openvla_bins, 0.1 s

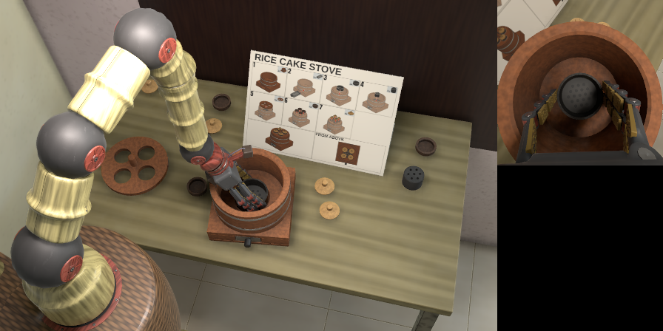R 7 69 1720, 47 41 78, 29 77 -57, 88. Base. Camera 2368, -8 -53 -85

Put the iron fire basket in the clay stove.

128 128 128 128 128 128 190 128 128 128
